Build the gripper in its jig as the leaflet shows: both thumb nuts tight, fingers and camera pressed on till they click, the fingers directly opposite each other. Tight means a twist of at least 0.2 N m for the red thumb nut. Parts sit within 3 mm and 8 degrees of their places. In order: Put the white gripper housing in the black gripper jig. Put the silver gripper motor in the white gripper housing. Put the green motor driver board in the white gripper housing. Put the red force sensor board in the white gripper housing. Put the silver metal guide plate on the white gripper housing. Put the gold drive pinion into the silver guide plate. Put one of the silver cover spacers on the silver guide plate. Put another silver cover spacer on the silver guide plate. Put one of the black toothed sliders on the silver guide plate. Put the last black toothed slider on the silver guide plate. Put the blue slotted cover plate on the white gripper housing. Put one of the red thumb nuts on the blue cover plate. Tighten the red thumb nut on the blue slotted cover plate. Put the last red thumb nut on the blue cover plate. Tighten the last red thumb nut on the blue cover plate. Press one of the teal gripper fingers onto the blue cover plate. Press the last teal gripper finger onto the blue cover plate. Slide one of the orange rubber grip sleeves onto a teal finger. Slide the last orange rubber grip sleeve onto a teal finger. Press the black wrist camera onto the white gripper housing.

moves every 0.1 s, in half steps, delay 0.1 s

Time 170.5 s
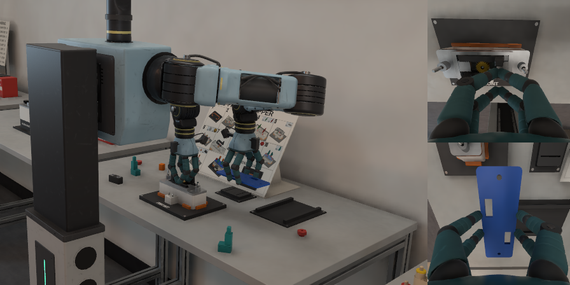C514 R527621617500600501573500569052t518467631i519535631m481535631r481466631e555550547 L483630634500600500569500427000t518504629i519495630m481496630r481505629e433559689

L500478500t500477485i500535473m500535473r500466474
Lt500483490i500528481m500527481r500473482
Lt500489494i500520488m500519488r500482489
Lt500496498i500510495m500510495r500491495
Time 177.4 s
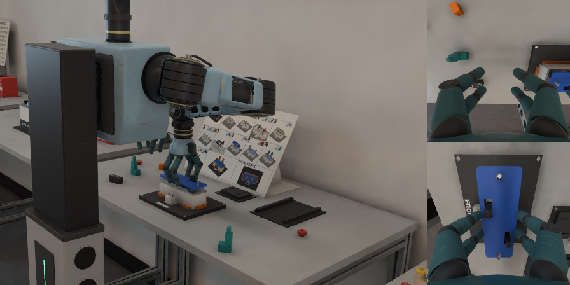C514 R482633643501600500572499569052t518467630i519535631m481535631r481466631e533560589 L450621688500600500569500427046t518531631i519469632m481470632r481531631e376548688

R498500496t500505500i500492499m500492499r500508499 L509500489496472504500t500514500i500486500m500486500r500514500
R500498496t500499500i500501500m500501500r500499500 L515500481491448507500t500520500i500480500m500480500r500520500
R500494498t500498500i500503500m500503500r500497500 L522502476487428509500
R500478498t500496500i500504500m500504500r500496500 L526502470483412509500i500490499m500489499
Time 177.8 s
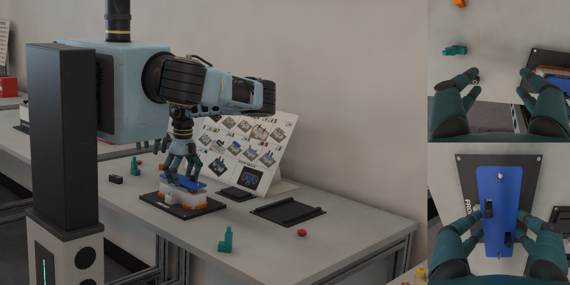C514 R482633643501600500572499569055t518465631i519537631m481536631r481465631e533560589 L452621686498600497580500440074t518546632i519456632m481457632r481544632e378548689

R502460496t500491500i500508500m500508500r500492500 L528502468481404509500
R521442484502504500500i500506500m500506500 L529500466477400506500
R545440465500508500500t500495500i500504500m500504500r500495500 L526500468478400504500
R581462442500516500500i500501500 L527500466478400500500
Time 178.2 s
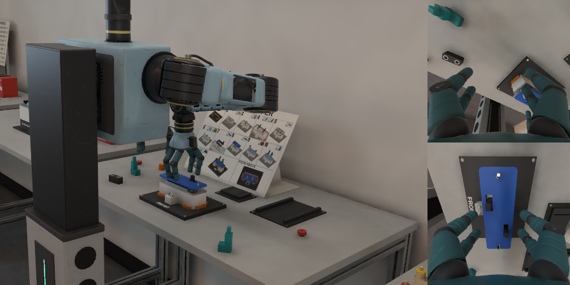C514 R484626641501600501573499568070t518457631i519543631m481543631r481458631e536556587 L457621681499599484600500493085t518551631i519449631m481449631r481551631e383549691

R610494422500522500500 L527500466478400496500
R631520408498528500500 L527500466478400494500
R638534402498530500500 L524502468481404493500
R640538398498530500500 L520502471483418491500
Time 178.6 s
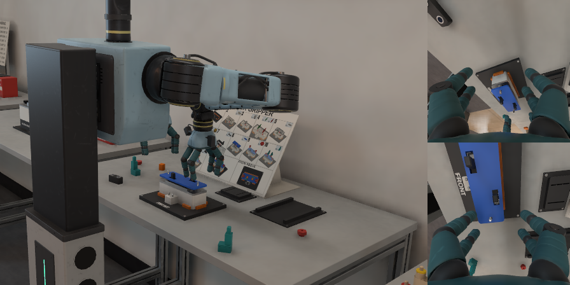C514 R502626629501600501581499558070t518457631i519543631m481543631r481457631e548554570 L461621676513596476589500545085t518551631i519449631m481449631r481551631e380550690

R640540398498530500500 L514502477487438491500
R642540398498530500500 L509500485492460493500
R642540400498530500500
R642540400498530500500
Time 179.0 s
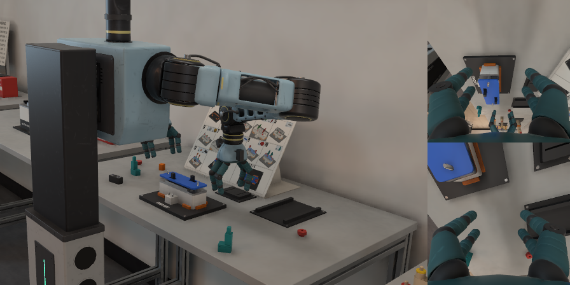C514 R522631617500600501589499546070t518457631i519543631m481543631r481457631e554554553 L463621674523594475574500567085t518551631i519449631m481449631r481551631e377550688

R640540400500530500500
R640540400500530500500
R638540398500528500500
R638538400498528500500
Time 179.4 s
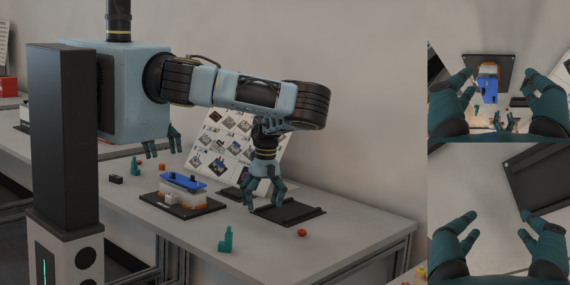C514 R547638600499600501596500530070t518457631i519543631m481543631r481457631e555554529 L464621673524594475573500569085t518551631i519449631m481449631r481551631e377550688

R633536406498528498500
R614530418498524498500e488492451
R589524436500520498500e492492469 L498502500e504492502
R555516460
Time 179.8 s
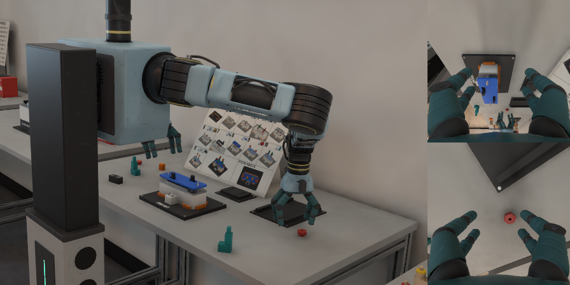C514 R566643587499600500599501517070t518457631i519543631m481543631r481457631e553554520 L464621673524594476573500569085t518551631i519449631m481449631r481551631e377550688

R528508478
hold
hold
hold
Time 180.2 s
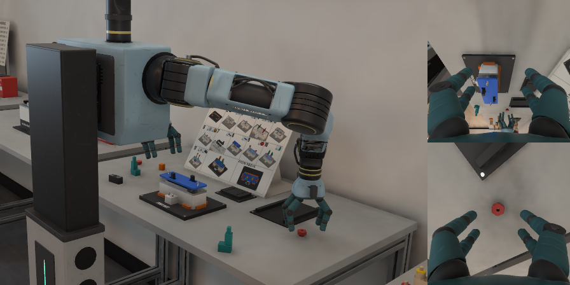C514 R570643585500600500599500514070t518457631i519543631m481543631r481457631e552553519 L464621674524594476573500569085t518551631i519449631m481449631r481551631e377549688

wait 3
R498502502 L498502500
hold
hold
L498502500
hold
